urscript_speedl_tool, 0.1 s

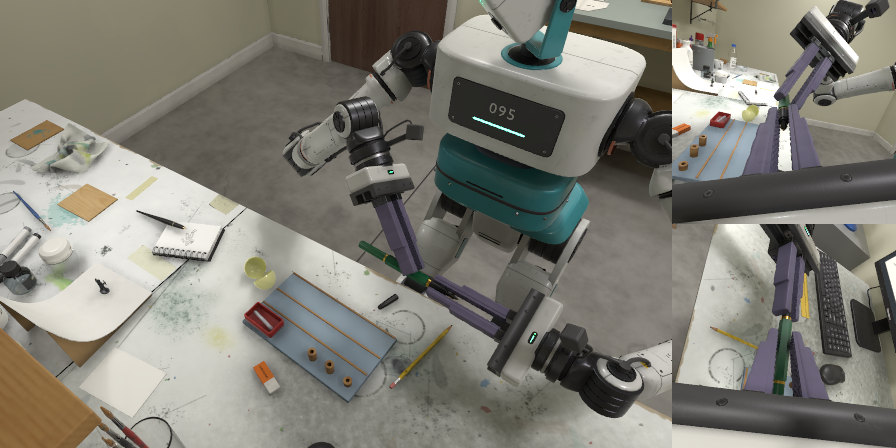R 99 598 476, 32 61 -73, -56 -50 -66, 16. L 137 609 437, -77 1 64, 59 -38 72, 12. Base. Camera 790, -3 72 69, 100 4 0

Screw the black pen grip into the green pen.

speedl(in_tool([0.000, 0.000, 0.000, 0.00, 0.00, 0.00]), a=5) # right
rq_move(255) # right
speedl(in_tool([0.000, 0.000, 0.000, 0.01, -0.01, 2.24]), a=5) # left
rq_move(255) # left
set_base([0.000, 0.000, 0.00])
